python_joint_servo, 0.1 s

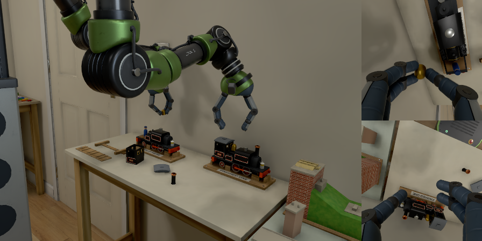R joints -1 -5 111 -36 -88 -118, 455 -278 235, 0 0 -100, -42 91 0, 46, tips 0 -32 145, 12 31 147, -12 31 147. L joints -7 30 56 -10 -109 -17, 627 169 169, 24 -5 -97, -88 40 -24, 9, tips 0 13 145, 12 -13 146, -12 -12 146. Torso joints 815. Base. Camera -269 -682 452, 74 62 -25, 65 -76 4
right.servo_j([-0.023, -0.094, 1.946, -0.632, -1.533, -2.061])
right.gripper.move(0.046)
right.move_thumb(0.000, -0.032, 0.145)
right.move_index(0.012, 0.031, 0.147)
right.move_middle(-0.012, 0.031, 0.147)
left.servo_j([-0.123, 0.518, 0.969, -0.180, -1.903, -0.301])
left.gripper.move(0.009)
left.move_thumb(0.000, 0.013, 0.145)
left.move_index(0.012, -0.013, 0.146)
left.move_middle(-0.012, -0.012, 0.146)
torso.move(0.815)
base.move(0.000, 0.000, 0.000)

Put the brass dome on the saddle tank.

right.move_thumb(0.000, -0.031, 0.145)
right.move_index(0.012, 0.032, 0.147)
right.move_middle(-0.012, 0.032, 0.147)
left.servo_j([-0.099, 0.493, 1.008, 0.002, -1.927, 0.050])
left.gripper.move(0.000)
left.move_thumb(0.000, 0.008, 0.142)
left.move_index(0.012, -0.009, 0.144)
left.move_middle(-0.012, -0.008, 0.145)
